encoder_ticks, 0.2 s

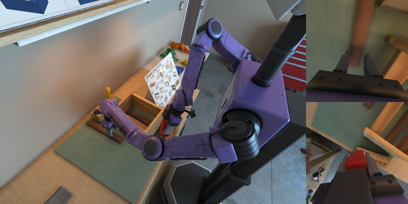R joints 125 -11 64 106 -63 -55 86, 334 146 222, 20 17 -96, 63 -78 0, 46. L joints 54 20 127 53 17 105 -11, 622 212 64, 0 0 -100, -2 -100 0, 40. Torso joints 847. Base. Camera 218 633 874, 27 -66 -70, -89 -45 9
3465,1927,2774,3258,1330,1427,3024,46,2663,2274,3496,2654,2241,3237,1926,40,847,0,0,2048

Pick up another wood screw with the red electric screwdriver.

3460,1923,2769,3253,1329,1429,3022,36,2665,2271,3497,2648,2242,3236,1924,40,846,0,0,2048
